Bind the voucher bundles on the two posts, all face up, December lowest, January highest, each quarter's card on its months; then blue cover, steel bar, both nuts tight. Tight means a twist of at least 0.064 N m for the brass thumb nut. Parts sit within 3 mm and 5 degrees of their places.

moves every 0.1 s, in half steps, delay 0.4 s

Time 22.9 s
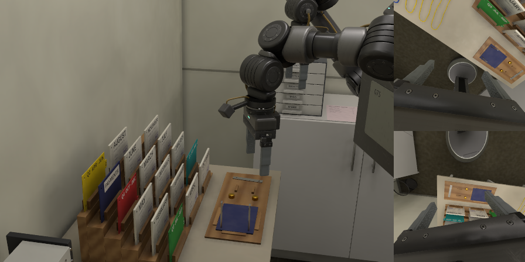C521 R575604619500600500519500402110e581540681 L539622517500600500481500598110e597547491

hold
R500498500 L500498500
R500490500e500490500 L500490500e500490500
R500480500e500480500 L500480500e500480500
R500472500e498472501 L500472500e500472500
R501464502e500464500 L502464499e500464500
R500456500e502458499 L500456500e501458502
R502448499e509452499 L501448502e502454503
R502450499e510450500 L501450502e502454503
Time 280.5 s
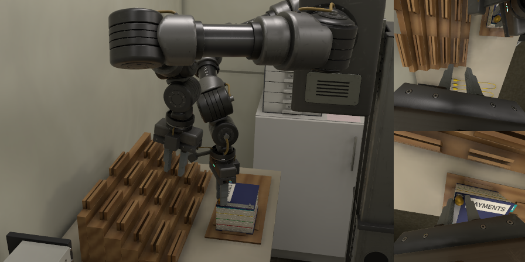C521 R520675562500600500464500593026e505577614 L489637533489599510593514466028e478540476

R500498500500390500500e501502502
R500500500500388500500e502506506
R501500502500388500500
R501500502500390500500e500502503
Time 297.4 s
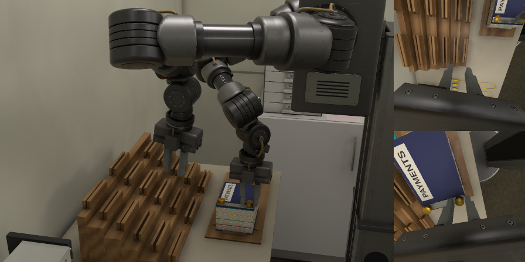C521 R540674558500600500599500483026e509583605 L489637533489599510593514466028e478540476

R500500500500390500500
R500500500500390500500e501504502
R500500500500388500500e500500500
R500500500500388500500e502502499
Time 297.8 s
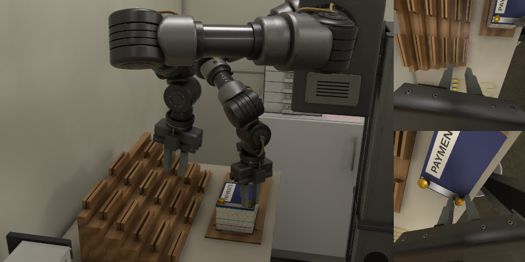C521 R540674558500600500579500561026e508580604 L489637533489599510593514466028e478540476

R500500500500390500500e501502502
R500500500500388500500
R501500502500390500500e501504502
R501498502500388500500
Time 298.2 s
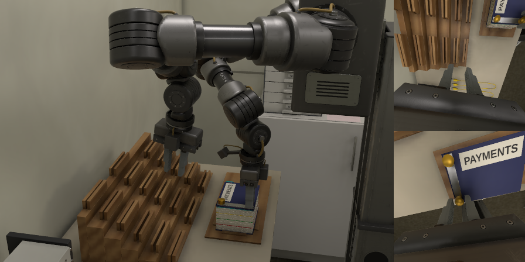C521 R540674558500600500510500600026e509581604 L489637533489599510593514466028e478540476

R500500500500388500500e501506504
R500500500500390500500
R503500500500390500500e500500500
R500498500500388500500e501504504
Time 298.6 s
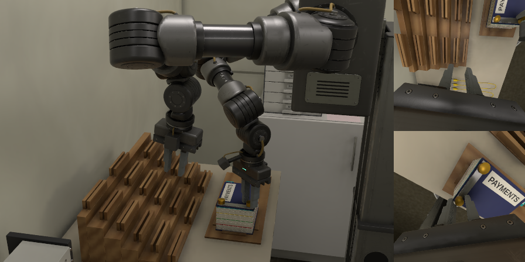C521 R540674558500600500433500575026e509581604 L489637533489599510593514466028e478540476

R500500500500388500500
R500500500500390500500e500502503
R500500500500388500500
R500500500500388500500e501506504
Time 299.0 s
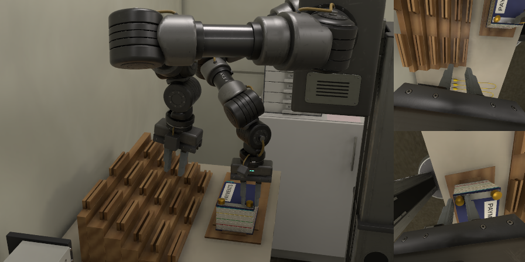C521 R540674558500600500400500502026e509580604 L489637533489599510593514466028e478540476

R500500500500390500500e501504504
R501500502500390500500
R500500500500390500500e498492497
R500500500500412500500e501506502
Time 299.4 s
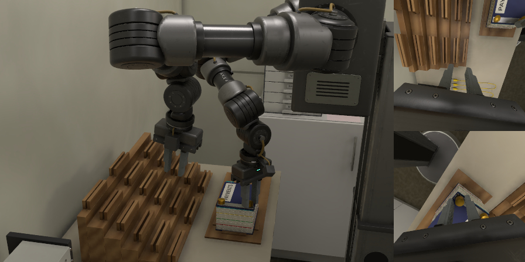C521 R540674558500600500431500428026e509580604 L489637533489599510593514466028e478540476

R502500499500458500500
hold
hold
R500500500500500500474
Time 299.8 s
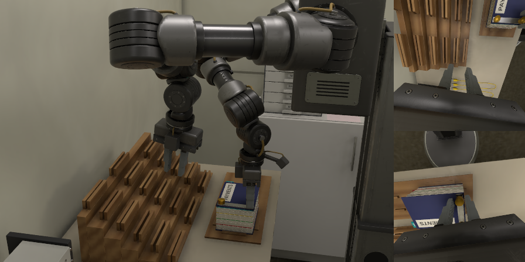C521 R540674558500600500504500400026e508580604 L489637533489599510593514466028e478540476

hold
hold
hold
R500500500
hold
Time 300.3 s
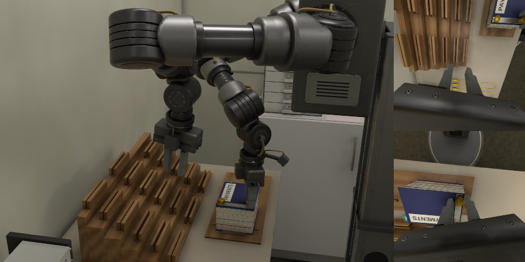C521 R540674558500600500514500401026e508581604 L489637533489599510593514466028e478540476

R500500500500524500500
R500500500500568500500
R500500500500600500500
R500500500500610500500
R501500502500612500500e503510508
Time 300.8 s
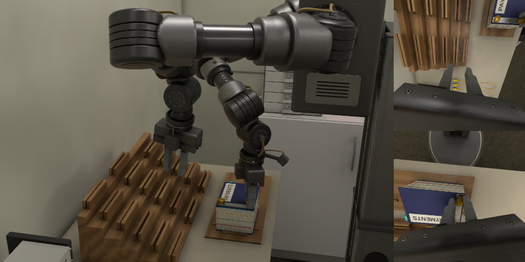C521 R540674558500600500514500401019e508580604 L489637533489599510593514466028e478540476

R501500502500610500500
R501500502500610500500e500500500
R501500502500612500500e498494497
R501500502500610500500
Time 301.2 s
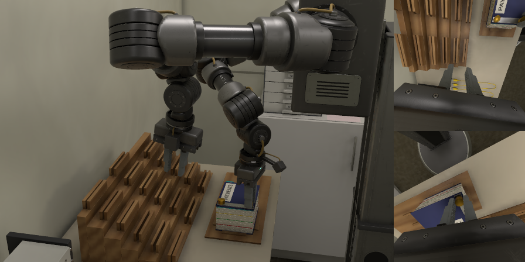C521 R540674558500600500453500412019e510585606 L489637533489599510593514466028e478540476

R501500502500610500500e500500500
R501500502500612500500e499496498
R501500502500612500500e498498501
R501500502500610500500e499498498
